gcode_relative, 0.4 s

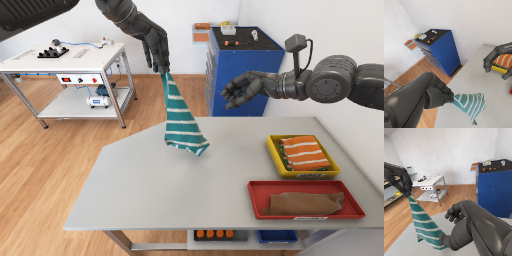R 503 -101 312, -1 76 -65, 100 5 4, 38, tips 15 20 124, 21 73 125, 4 73 125, -13 73 122, -27 76 109. L 554 79 379, -16 -20 -97, -91 42 7, 0, tips 16 -43 126, 21 -54 127, 5 -47 125, -12 -47 121, -28 -49 110. Base. Head 0 40. Camera 103 -1 574, 73 0 -68, 0 -100 0

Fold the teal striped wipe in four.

T1 G91 G1 X-4.2 Y-11.1 Z-6.3 A4.1 B0.9 C-0.1 S38.8
T2 G91 G1 X-4.3 Y2.0 Z0.0 A9.9 B-5.8 C-2.8 S0.6
